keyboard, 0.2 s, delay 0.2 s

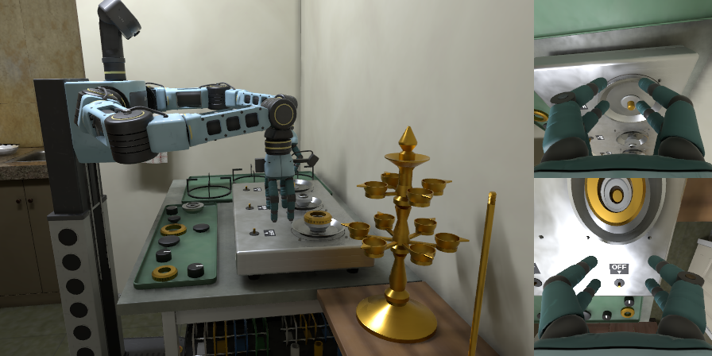R 24 298 866, 1 100 0, 12 0 -99, 65, tips 19 -41 131, 19 41 131, -19 41 131, -19 -41 131. L 60 309 1321, 0 98 -19, 100 0 1, 40, tips 19 28 131, 19 -28 131, -19 -28 131, -19 28 131. Base. Camera 1302, 0 25 97, 100 2 0

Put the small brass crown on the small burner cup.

R> a50 f12 s9
